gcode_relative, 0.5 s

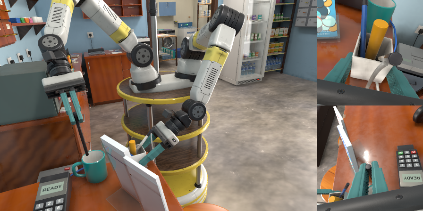R 582 -472 1015, 73 17 -66, 17 -98 -6, 9. L 548 -293 809, 6 -85 -53, -100 -8 0, 62. Camera 1155 -403 1270, -88 27 -40, 32 95 -5

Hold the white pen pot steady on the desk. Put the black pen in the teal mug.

T1 G91 G1 X3.4 Y-3.0 Z-44.2 A1.7 B1.7 C0.1 S0.3
T2 G91 G1 X0.0 Y-0.1 Z0.0 A0.0 B0.0 C0.0 S54.9
